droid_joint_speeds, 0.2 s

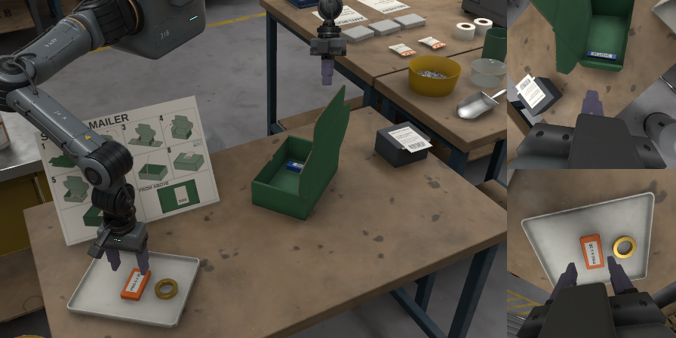R joints 107 83 -128 88 -69 3 -16, 375 -599 78, 0 0 -100, 94 35 0, 58. L joints 94 52 -91 114 -64 3 66, 497 149 231, 21 -40 -89, -98 -9 -19, 0. Torso joints 421. Base. Camera 1081 -1152 1002, -43 66 -61, 85 53 -2

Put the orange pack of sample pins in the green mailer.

[-0.85, -0.14, 0.48, -0.15, 0.35, -0.03, 0.03, 0.41, -0.01, 0.00, 0.00, 0.01, 0.01, -0.01, 0.00, 1.00, 0.004, 0.000, 0.000, 0.00]
